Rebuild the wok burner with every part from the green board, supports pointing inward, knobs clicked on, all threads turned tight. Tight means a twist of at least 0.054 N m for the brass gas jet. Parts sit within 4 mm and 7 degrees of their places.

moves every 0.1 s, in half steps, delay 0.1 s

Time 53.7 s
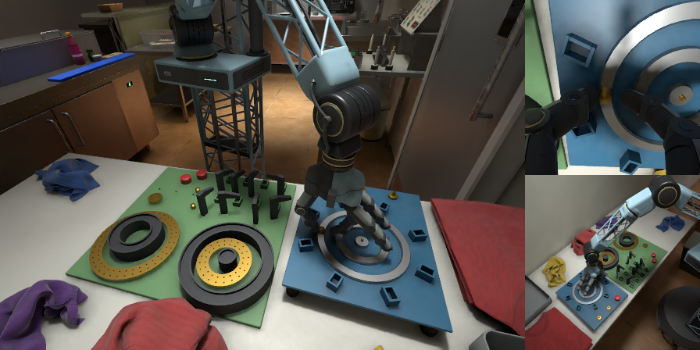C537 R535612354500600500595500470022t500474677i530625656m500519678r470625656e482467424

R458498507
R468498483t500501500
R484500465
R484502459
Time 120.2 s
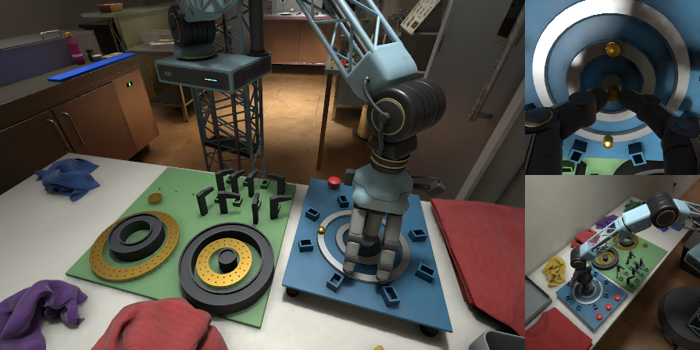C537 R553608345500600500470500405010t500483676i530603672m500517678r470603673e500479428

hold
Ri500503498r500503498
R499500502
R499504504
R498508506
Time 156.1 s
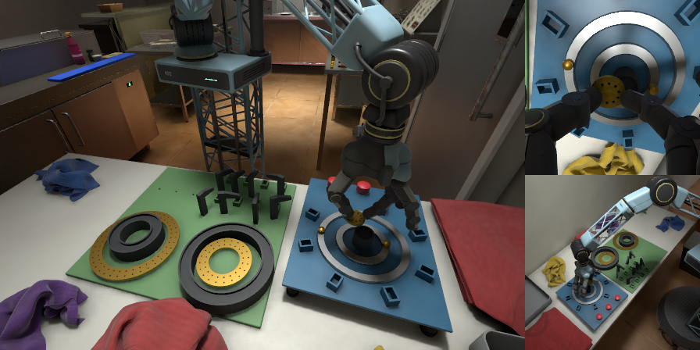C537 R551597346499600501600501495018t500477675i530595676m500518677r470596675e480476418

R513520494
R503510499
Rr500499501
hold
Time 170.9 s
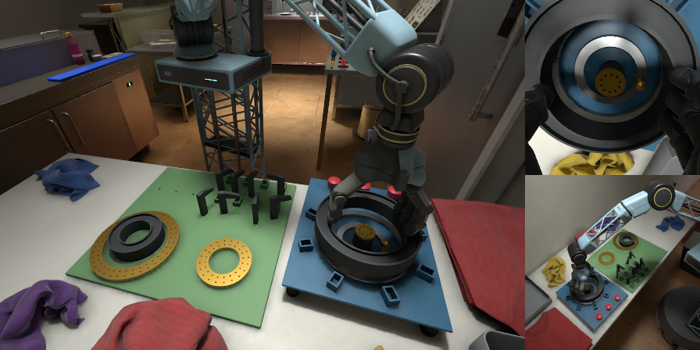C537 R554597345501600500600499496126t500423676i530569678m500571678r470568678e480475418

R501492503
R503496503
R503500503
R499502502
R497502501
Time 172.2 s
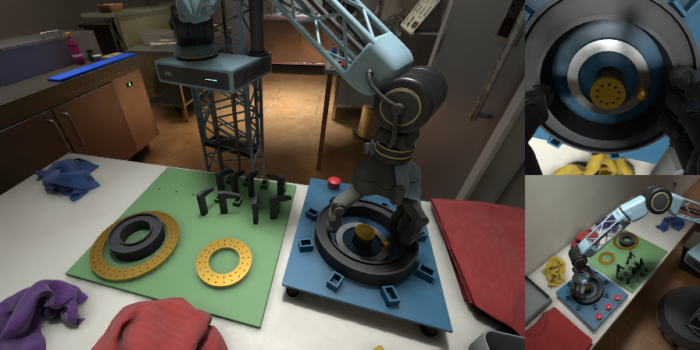C537 R554605345501600500600499496126t500423676i530569678m500571678r470568678e482480417

R499494502
R499494504
R497496503
hold
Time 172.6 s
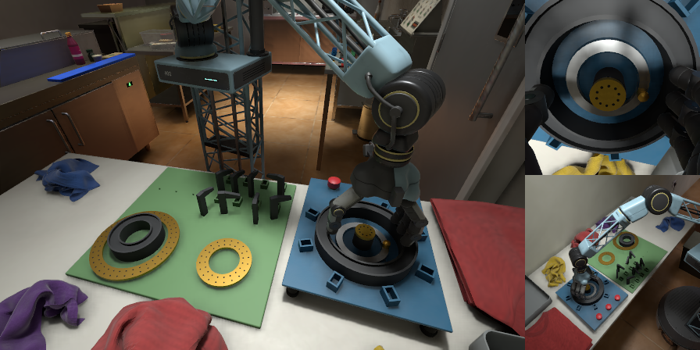C537 R554605345501600500600499496126t500423676i530569678m500571678r470568678e482480417

hold
R499488502
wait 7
R499498502500500500500t500540501i500480501m500480502
R499500502t500529503i500487502m500487502r500487502
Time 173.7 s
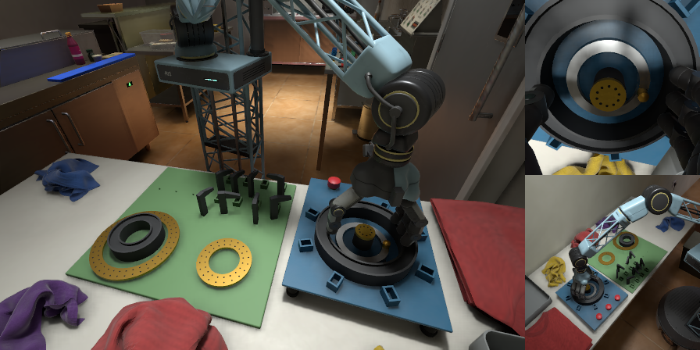C537 R554605345501600500600499496126t500422676i530569678m500571678r470568678e482480417

R497504501t500511502i500500501m500498501r500500501
Rt500499500i500507500m500504500r500508500
Rt500498500i500508500m500505500r500509500
Ri500508499m500505499r500509499
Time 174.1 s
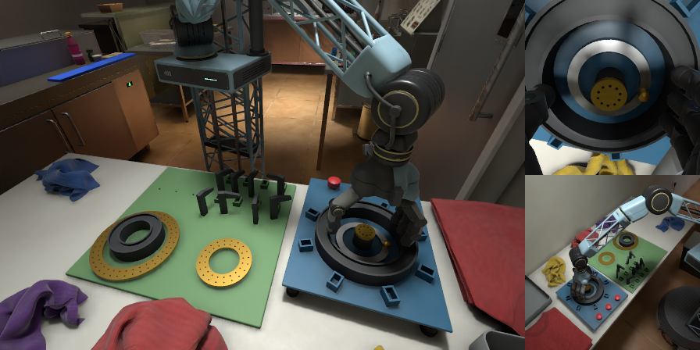C537 R554605345501600499600499496128t500423676i530574679m500575679r470574679e482481417

Rt500497499
Ri500501500r500501500
Ri500499500m500500499r500499500
R499498502t500498500m500499500
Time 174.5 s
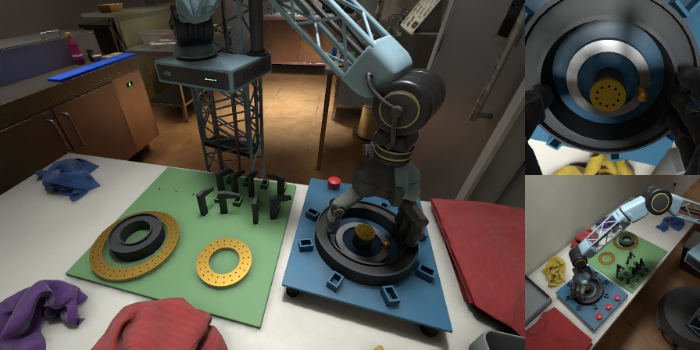C537 R554605345501600500600499496133t500421675i530578678m500578678r470578678e482481417

R499490502
R497486501
R497486501t500501500
R499492502
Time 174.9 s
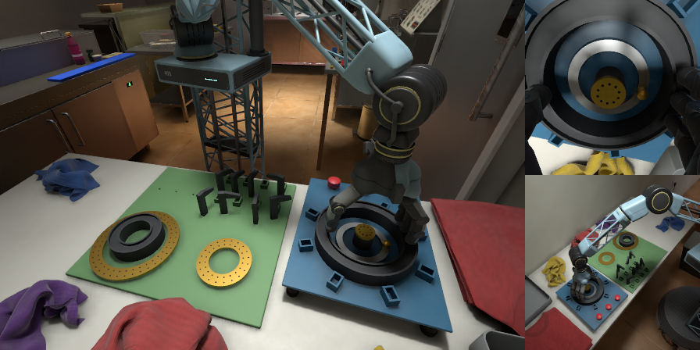C537 R554603345501600500600499496134t500420675i530577678m500577678r470577678e481479417

hold
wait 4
R501500498
hold
hold
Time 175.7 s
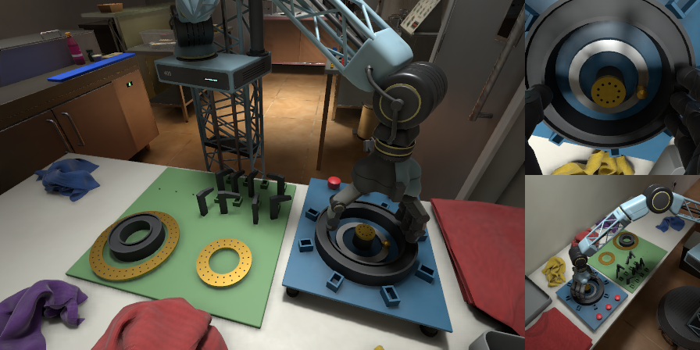C537 R554603345501600500600499496132t500421675i530577678m500577678r470577678e482479417

R499500502
hold
R496498500t500502500i500498500m500497500r500498500
R487490499t500506500i500494500m500493500r500494500
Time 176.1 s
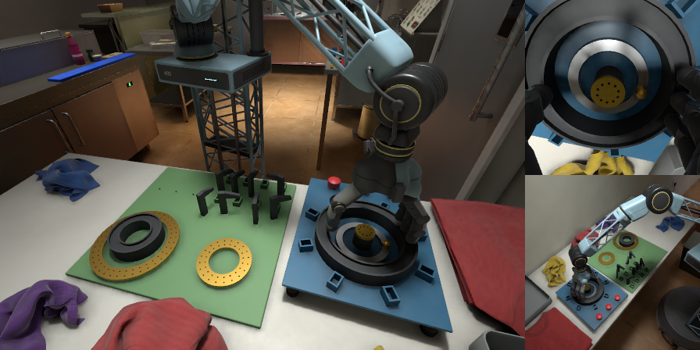C537 R554603345501600500600499496132t500421675i530577678m500577678r470577678e481479417

R473482502t500509500i500491500m500490500r500491500
R450480506t500511500i500489500m500489500r500489500
R426486507i500489500m500489500r500489500
R404492509t500506500i500489500m500489500r500489500
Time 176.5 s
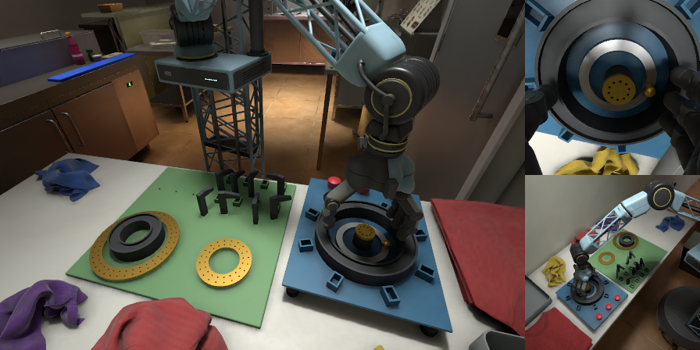C537 R547600346501600499600499496111t500431676i530566678m500565678r470566678e475472418

R393496509t500506500i500489500m500489500r500489500
R388498511t500507500i500489500m500489500r500489500
R388502511t500509500i500489500m500489500r500489500
R388504511t500509500i500495500m500494500r500495500
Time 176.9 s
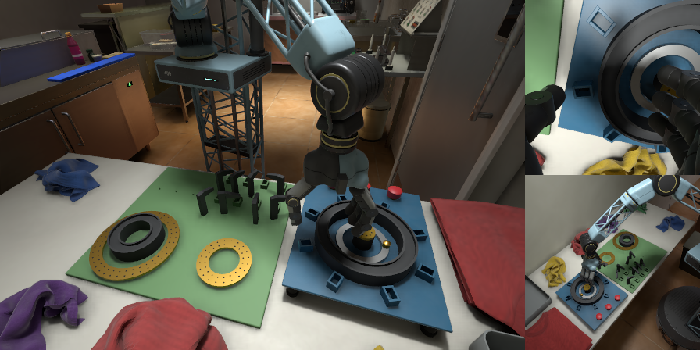C537 R526600348501600499600499496091t500437676i530553678m500552678r470553678e461463419

R389506509t500510500i500495500m500496500r500495500
R390508510t500510500
R390508510t500502500i500496500m500496500r500496500
R390508512t500513499i500491499m500491499r500491499
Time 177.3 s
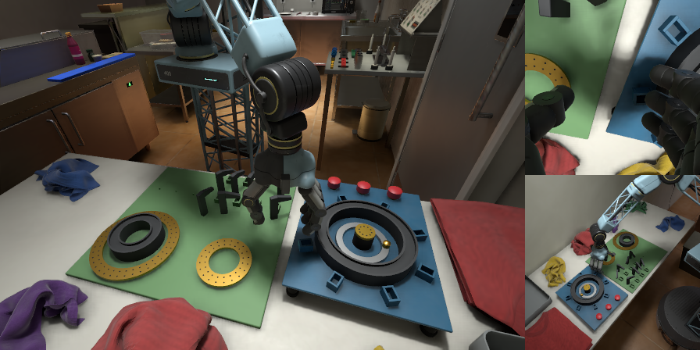C537 R503601350501600499600499496076t500448676i530547678m500547678r470547678e448457421

R389508509t500502500i500499500m500500501r500499500
R389510509t500506500i500499500m500499500r500499500
R390512510t500499501i500504501m500504501r500504501
R390510510
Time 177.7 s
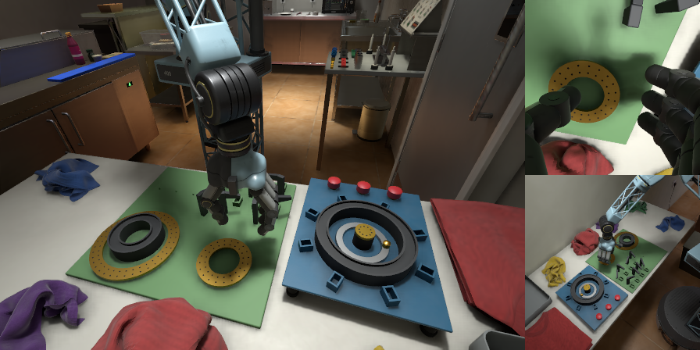C537 R481603352501600500600499496067t500453676i530543678m500543678r470543678e435453422

R390510510
R389512509t500499500i500501500r500501500
R390514512
R390512510
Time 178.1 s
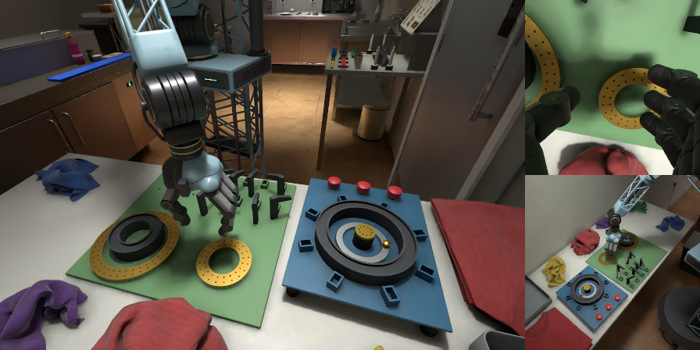C537 R458606354501600500600499496070t500452676i530546678m500546678r470546678e422451425

R390512510
R389512509
R392514511501500503500
R403512511
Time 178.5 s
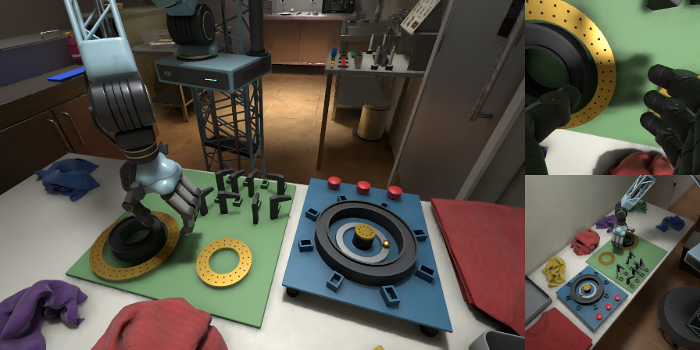C537 R435609356501600500600499496070t500452676i530546678m500546678r470546678e409451427

R420510507
R435508506
R451506504
R469504503
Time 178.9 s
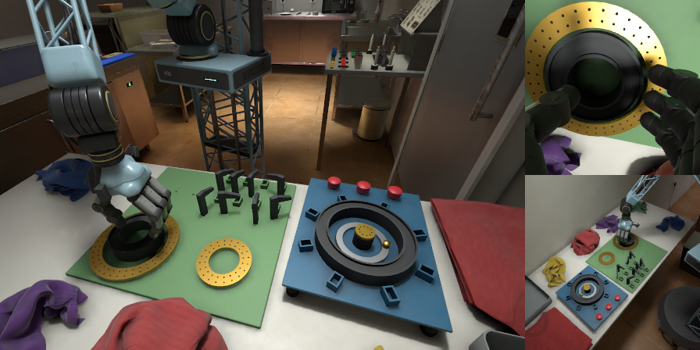C537 R420611358500600500600500496070t500452676i530546678m500546678r470546678e401452429

R482502501
hold
hold
hold
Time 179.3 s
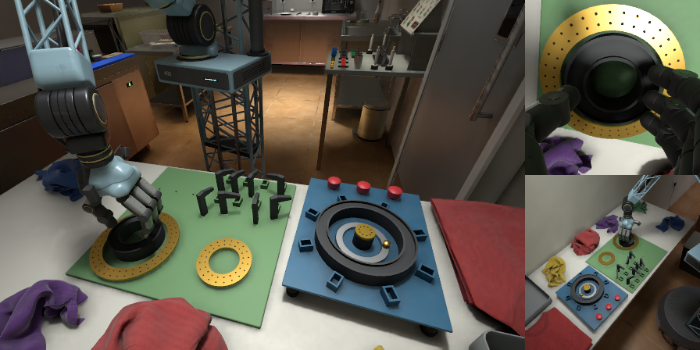C537 R416611358500600500600500496070t500452676i530546678m500546678r470546678e400452429

R500500500
hold
R501506498
R501512498
R501518498
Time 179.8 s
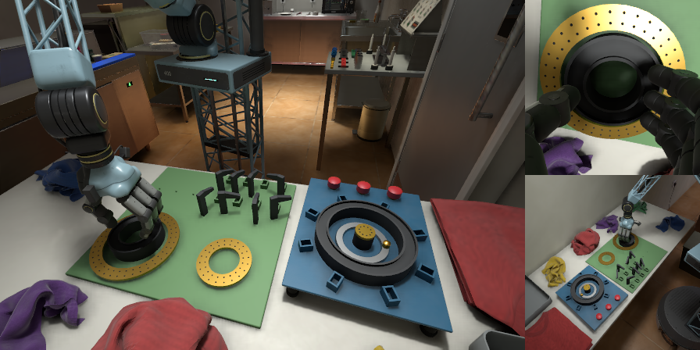C537 R416612358500600500600500496070t500452676i530546678m500546678r470546678e400453428

R498520499
R497518501
R499512502
R500506500
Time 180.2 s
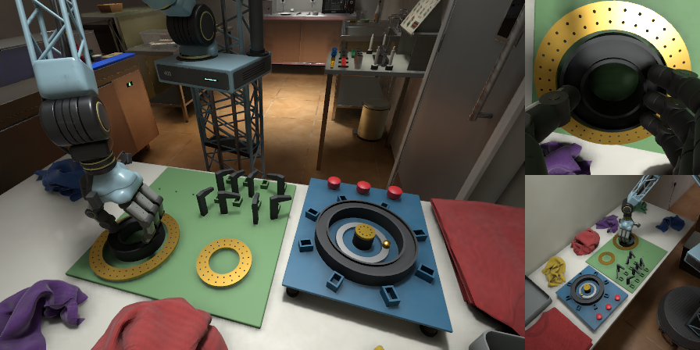C537 R416615358500600500600500496071t500452676i530546678m500546678r470545678e400455427

R500504500r500502500
hold
hold
Rt500502500i500498500m500498500r500499501
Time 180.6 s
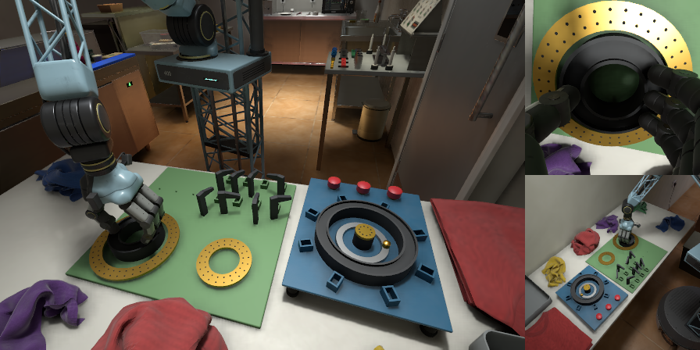C537 R416616358500600500600500496071t500452676i530545678m500546678r470544678e399455427

Rt500505500i500495500m500495500r500495501
hold
Rt500505500i500495500m500495500r500495500
Rt500500499i500495500m500495500r500494500
Ri500495500m500495500r500494500
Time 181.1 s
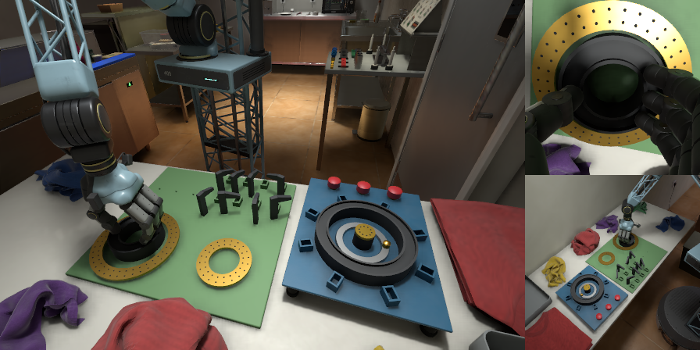C537 R416616358500600500600500496065t500455676i530540678m500544678r470538678e400456427

Rt500499500i500495500r500494500
Ri500494500m500495500r500494500
Ri500494500m500495500r500494500
Ri500494500m500495500r500494500
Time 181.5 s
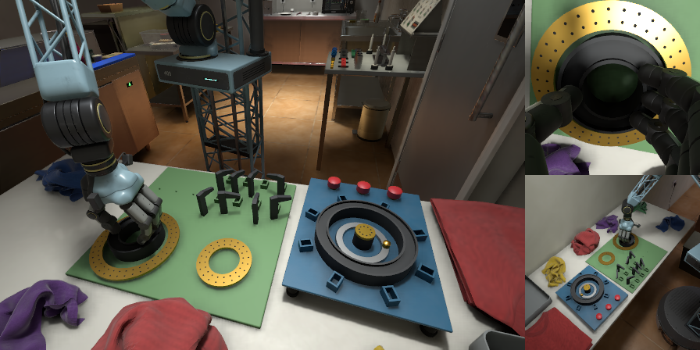C537 R417616358501600500600499496065t500454676i530533679m500543678r470531679e400456427

Ri500494500m500494500r500494500
Ri500494500r500493500
Ri500493499m500494500r500493499
Ri500493499m500494500r500492499
Ri500498499m500494500r500498499
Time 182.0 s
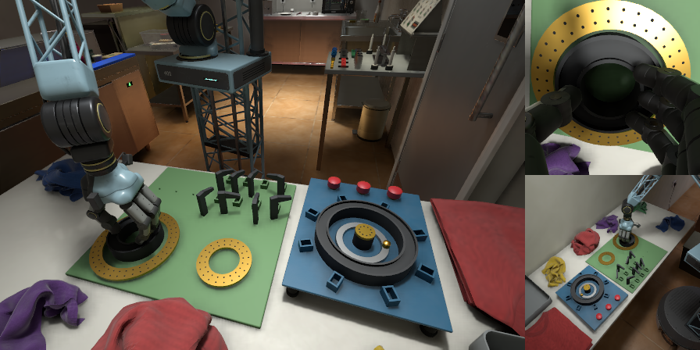C537 R417616358501600500600499496062t500453676i530530679m500539679r470527679e400455427

Rm500494499
Rm500494499
hold
Ri500499500m500499500
Rt500515498i500492498m500492499r500491498
Rt500529493i500485496m500485497r500484495
Rt500537488i500480493m500480495r500479493
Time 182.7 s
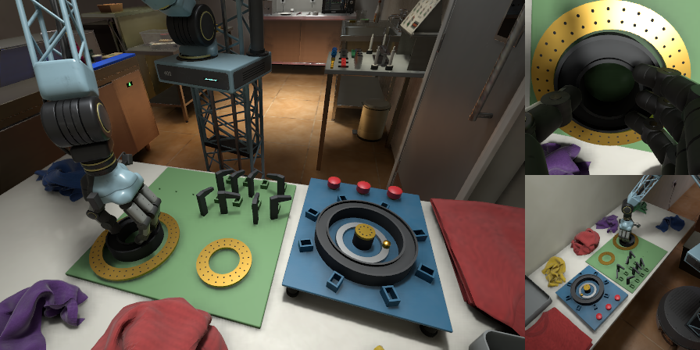C537 R417615358500600500600500496053t500459676i530528678m500535678r470526679e400455427

hold
hold
R497500501
R497496501
R497490501
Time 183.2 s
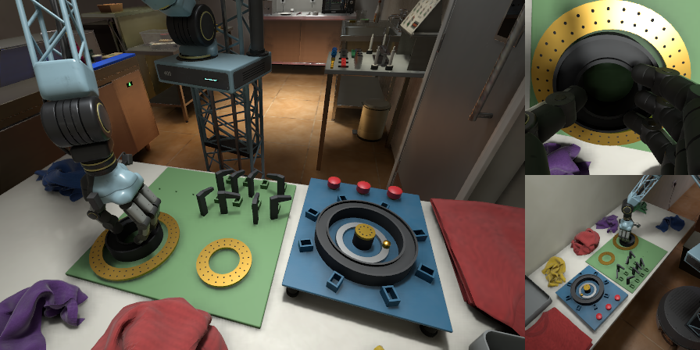C537 R417615358500600500600500496052t500459675i530528678m500535678r470525678e400455427

R499480502
R511460500
R527446498
R559438493
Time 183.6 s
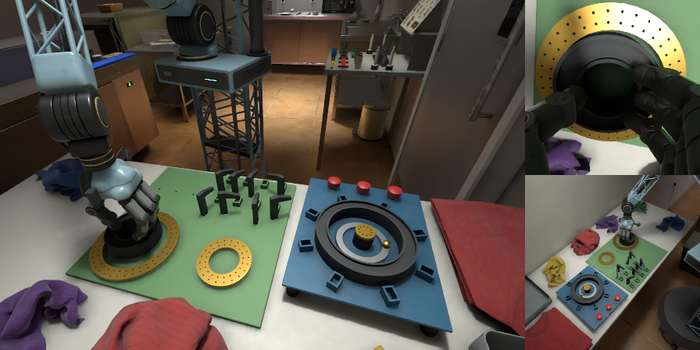C537 R418610358500600500600500496052t500459675i530528678m500535678r470525679e401452429

R587448492
R605456490
R609466492
R607468491
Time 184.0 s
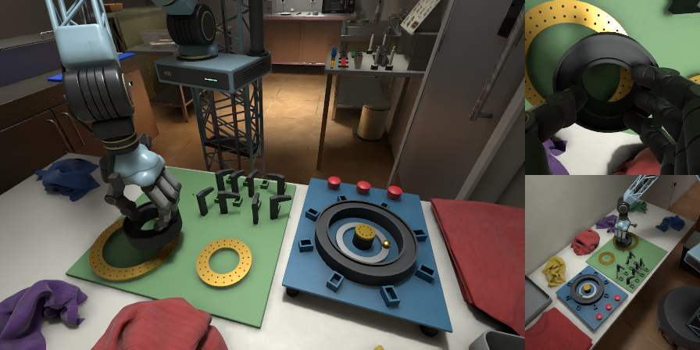C537 R438601356500600500600500496052t500459675i530528678m500535678r470525679e412447430

R609472492
R610474490
R610476490
R610476490
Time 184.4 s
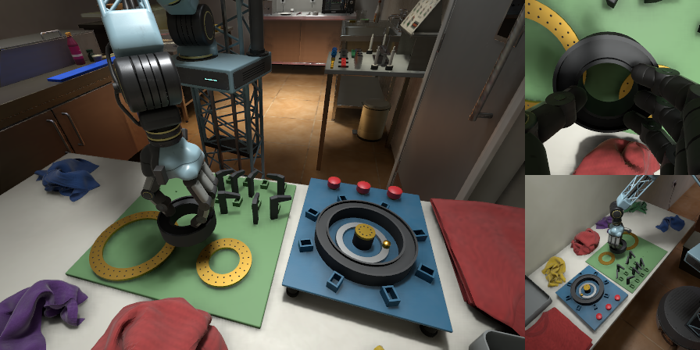C537 R460597354500600500600500496052t500459675i530528678m500535678r470525679e424447428

R609476492
R609476492498500499500
R609478492
R609480492
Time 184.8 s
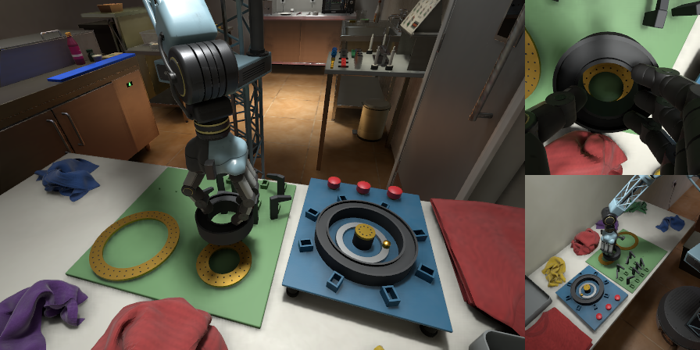C537 R483593352500600500600500496052t500459675i530528678m500535678r470525679e436449426

R610482490
R610484490
R610484490
R610484490
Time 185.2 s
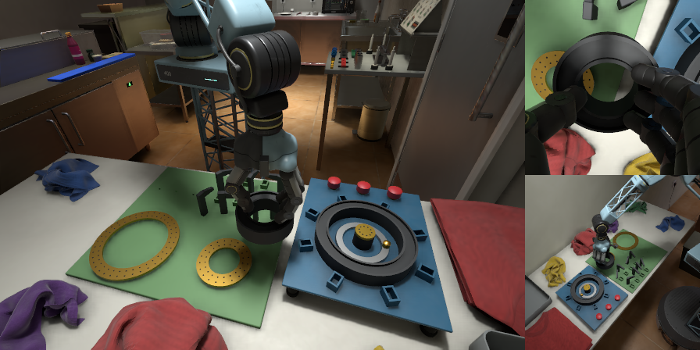C537 R505591349500600500600500496052t500459675i530528678m500535678r470525679e449453423

R609486492
R610486490
R609490492
R610492490
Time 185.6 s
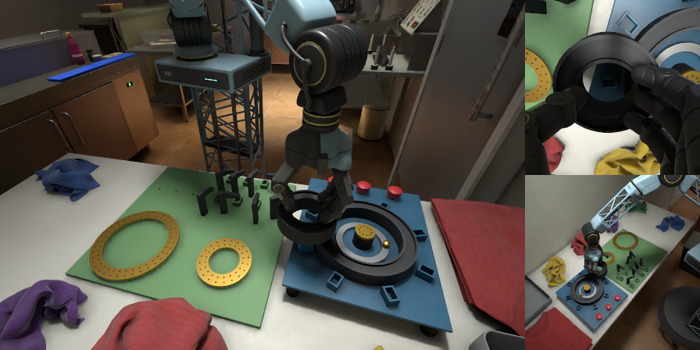C537 R528590347500600500600500496052t500459675i530528678m500535678r470525679e463460421

R609496492
R598500492
R582504494
R553512496
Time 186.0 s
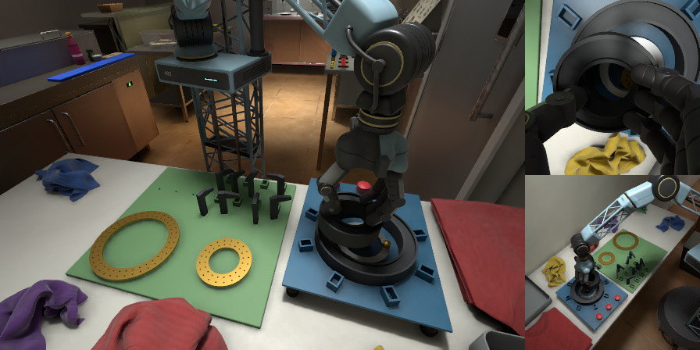C537 R548591345500600500600500496052t500459675i530528678m500535678r470525679e476470420

R531516497
R513514501
R502504501
R497496501
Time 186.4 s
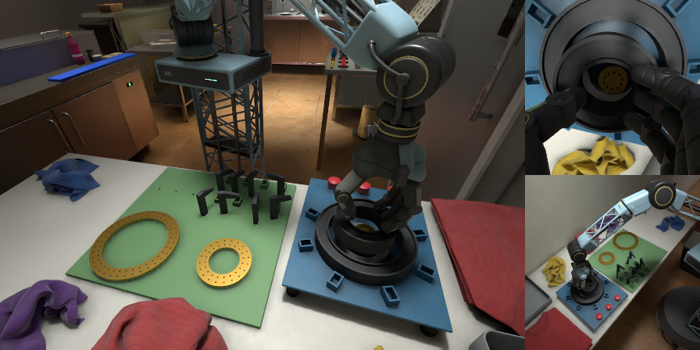C537 R553595345500600500600500496052t500459675i530528678m500535678r470525679e480474419

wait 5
R499492502
hold
hold
R504494500
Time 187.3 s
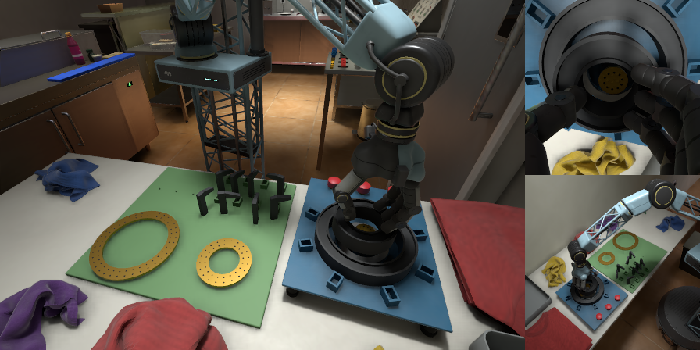C537 R553595345501600499600499496052t500459675i530528678m500535678r470525679e479474419

R509496499502500501500
R509498499
R504502501
R499506502
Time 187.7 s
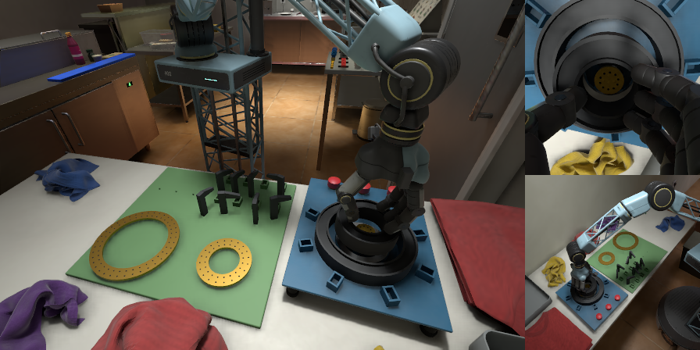C537 R554595345500600500600500496052t500459675i530528678m500535678r470525679e481476418

R499512502
R499516502
R499518502
R499518502
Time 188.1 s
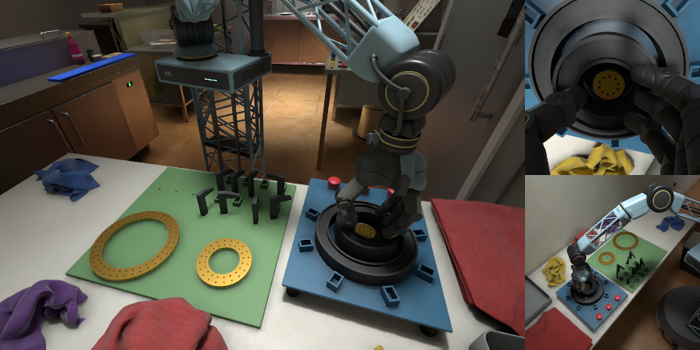C537 R554600345500600500600500496052t500459675i530528678m500535678r470525679e481478418

R499518502
R499516502
R499514502
R499508502
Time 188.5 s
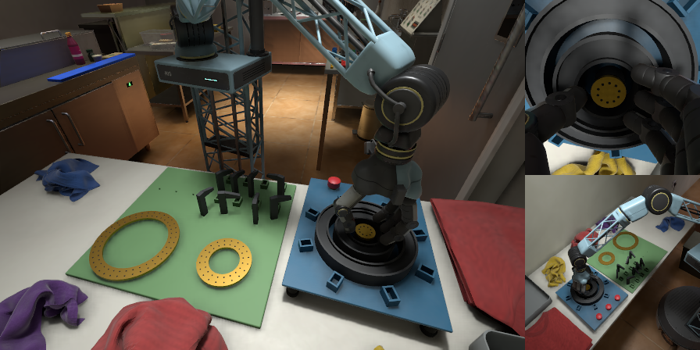C537 R554605345500600500600500496052t500459675i530528678m500535678r470525679e482481417

R497504501
hold
R497498501500500500500
hold
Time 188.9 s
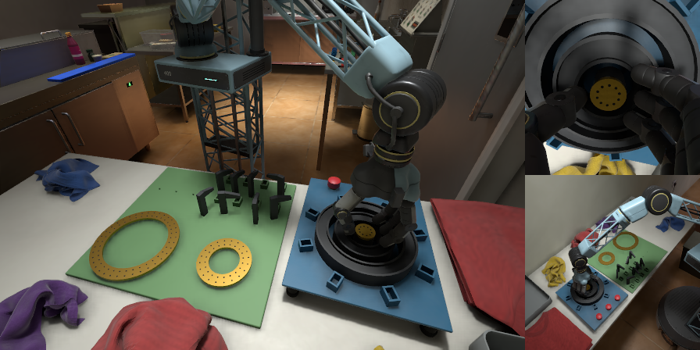C537 R554605345501600500600499496052t500459675i530528678m500535678r470525679e482481417

hold
R499494502500500500500
hold
hold
hold
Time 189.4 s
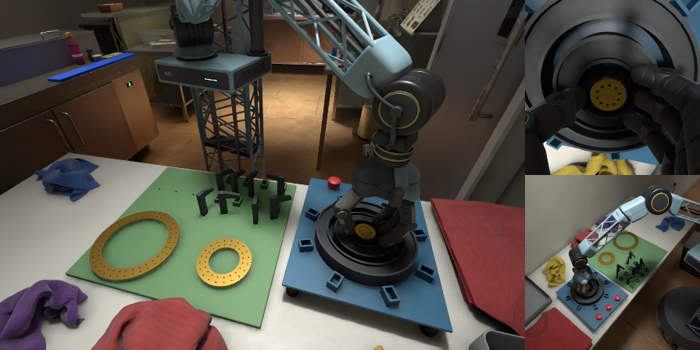C537 R554605345501600500600499496052t500459675i530528678m500535678r470525679e482481417

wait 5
R499500502t500529491i500485495m500484496r500485494
Rt500515496i500497498m500494498r500499497
Rt500501500i500510500m500504500r500513499
Rt500496501i500514500m500507500r500517500
R500502500t500494501i500514500m500507500r500516501
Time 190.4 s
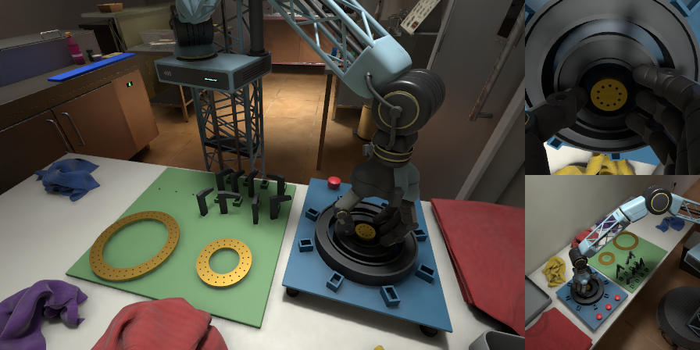C537 R554605345501600500600499496055t500460675i530535678m500538678r470535678e482481417

R500502500t500493501i500508500r500508500
Ri500503500m500502500r500504500
Rt500495500r500504500
R500498500t500496500
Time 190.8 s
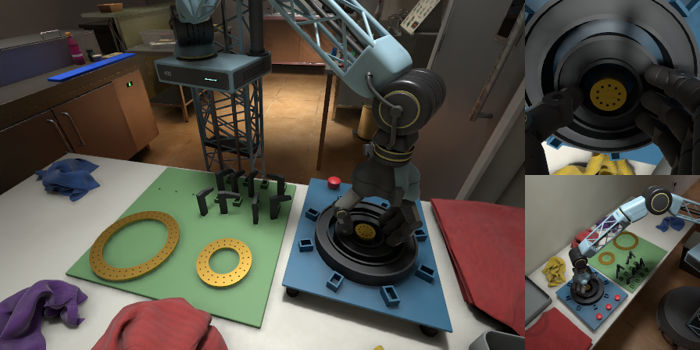C537 R554605345501600500600499496065t500455676i530542678m500543678r470540678e482481417

R500492500r500504501
R500488500t500499500r500504501
R497484501t500502500
R497488501t500503500r500499500
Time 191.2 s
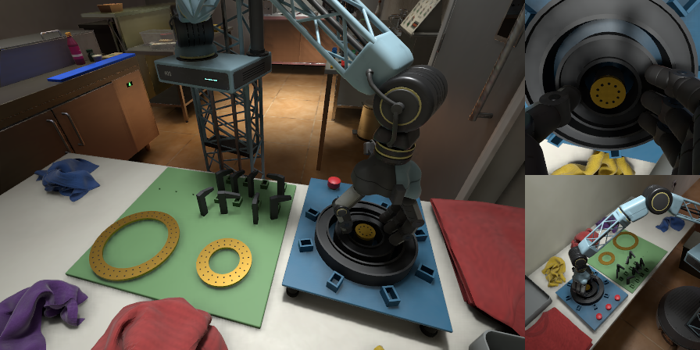C537 R554603345501600500600499496067t500453676i530543678m500543678r470544678e482480417

hold
hold
R500500500
hold
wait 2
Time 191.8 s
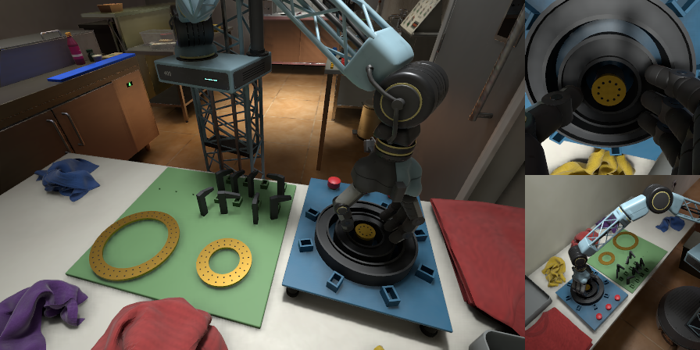C537 R554603345501600500600499496064t500455676i530543678m500543678r470543678e481479417

R500500500
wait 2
Rt500499500
R487494499t500496500i500504500m500504500r500504500
R473488498t500493500i500508500m500508500r500507500
R446486495t500490500i500510500m500510500r500510500
R422488495t500489500i500511500m500511500r500511500
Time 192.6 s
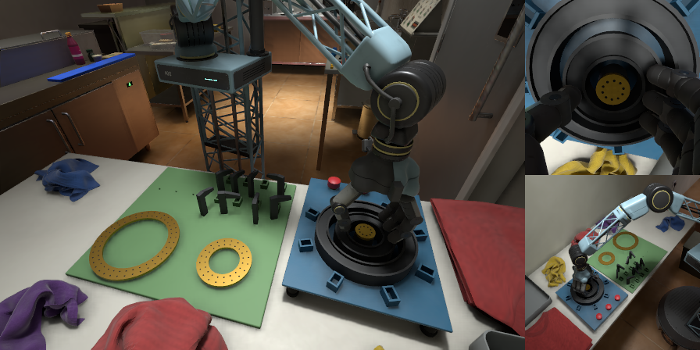C537 R551601344501600500600499496074t500451676i530548678m500548678r470548678e478476417

R401492495t500488500i500511500m500511500r500511500
R390496495t500489500i500510500m500510500r500510500
R386500493i500507500m500507500
R386504493
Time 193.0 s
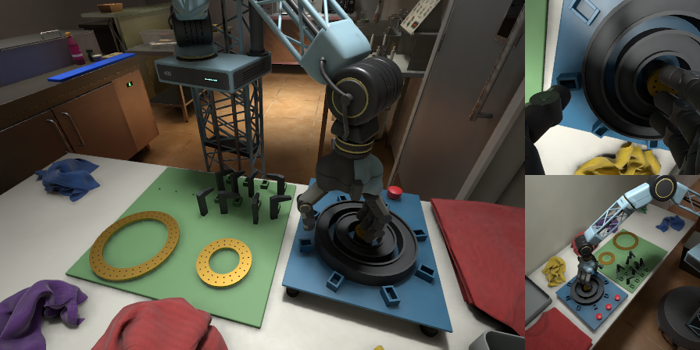C537 R531600343501600499600499496099t500438676i530560678m500560678r470561679e464468417

R386508493
R386510493
R386514493
R386520493
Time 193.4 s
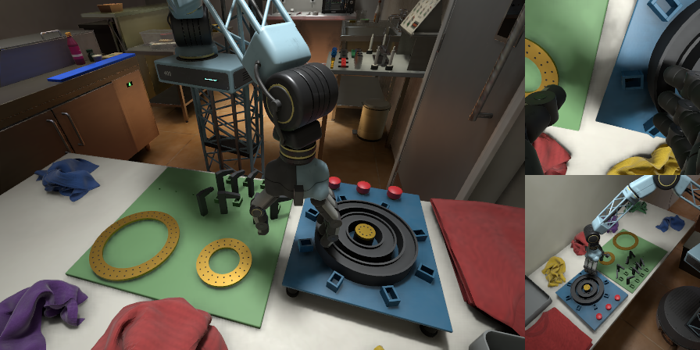C537 R508602342501600499600499496104t500436676i530563678m500563678r470562678e451463417

R389524492
R393530494
R405536494
R424542495
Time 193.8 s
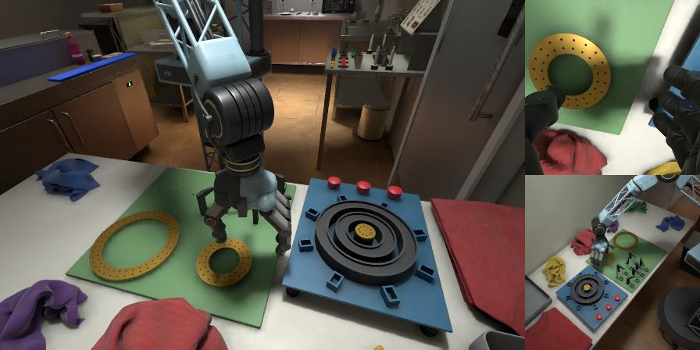C537 R485608341501600500600499496104t500435676i530563678m500563678r470562678e438463415

R448542496499500502500
R466540499
R485528500
R494518500
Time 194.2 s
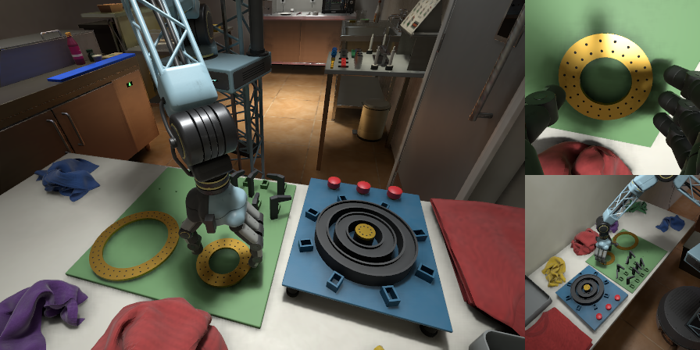C537 R475616340500600500600500496104t500435676i530563678m500563678r470562678e435467413

hold
hold
hold
hold
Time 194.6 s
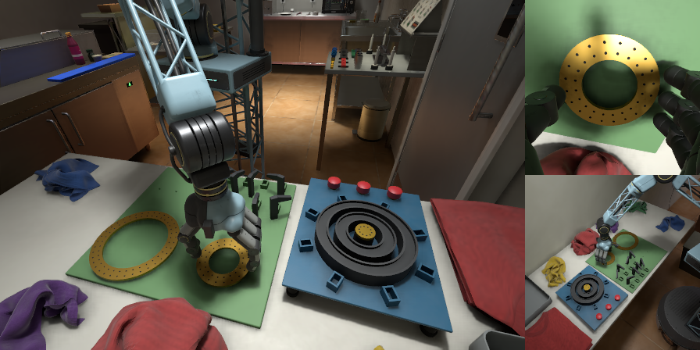C537 R475617340500600499600500496104t500435676i530563678m500563678r470562678e435468413

R499504502
R499510502502500501500
R499518502
R500520500
R500518500
